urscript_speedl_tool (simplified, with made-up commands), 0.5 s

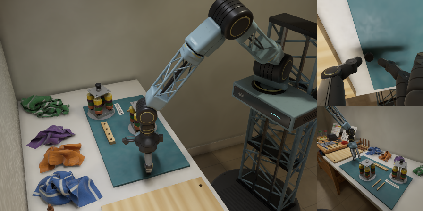R -47 1032 1126, 0 100 4, -10 -4 99, 41, tips 0 -33 176, 30 120 161, 0 30 178, -30 125 157. Camera 1104, 0 55 84, 100 0 0

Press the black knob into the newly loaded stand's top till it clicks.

speedl(in_tool([-0.002, -0.003, 0.048, 0.00, 0.00, 0.00]), a=5)
rq_move(209)
set_thumb([0.000, 0.014, -0.001])
set_index([0.000, 0.003, -0.001])
set_middle([0.000, -0.016, 0.000])
set_ring([0.000, -0.002, 0.002])
